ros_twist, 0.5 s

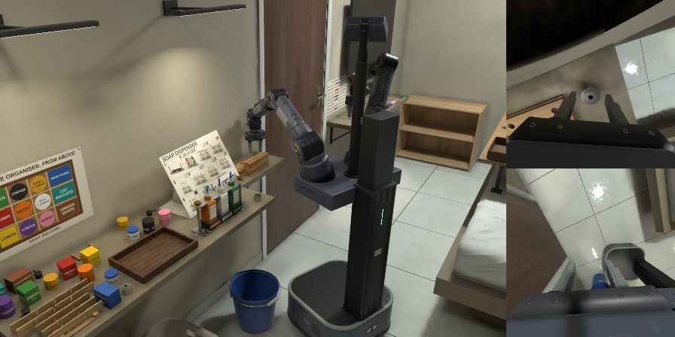R 402 -441 196, 0 0 -100, -100 -4 0, 55. L 631 113 41, -1 0 -100, -12 -99 0, 54. Base. Camera -1305 1409 982, 76 -50 -41, -56 -83 -2

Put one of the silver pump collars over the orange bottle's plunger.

right_twist: {linear: {x: 0.000, y: 0.000, z: 0.000}, angular: {x: 0.00, y: 0.00, z: 0.00}}
right_gripper: {position: 0.055}
left_twist: {linear: {x: 0.001, y: -0.001, z: -0.037}, angular: {x: 0.00, y: 0.00, z: 0.00}}
left_gripper: {position: 0.014}
cmd_vel: {linear: {x: 0.000, y: 0.000}, angular: {z: 0.000}}
